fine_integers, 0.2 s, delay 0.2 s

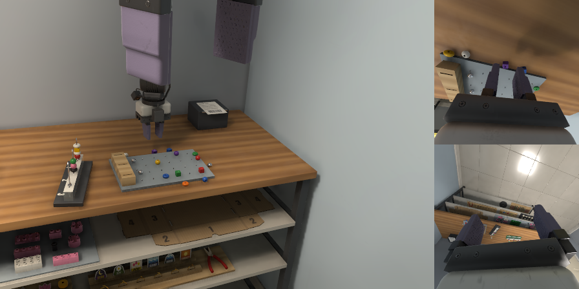R 632 -125 528, 0 0 -100, 0 -100 0, 94. L -6 441 67, 0 0 -100, 36 93 0, 28. Base. Camera 855 -385 610, -54 73 -43, 78 62 8
63229,-12489,52796,31416,-8,-5,9400,-605,44065,6666,-5833,-30869,33,2799,0,0,0

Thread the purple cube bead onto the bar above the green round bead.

63227,-12486,52796,31415,-10,-10,9400,-625,44105,5877,-5727,-30935,-58,2799,-1,-4,0
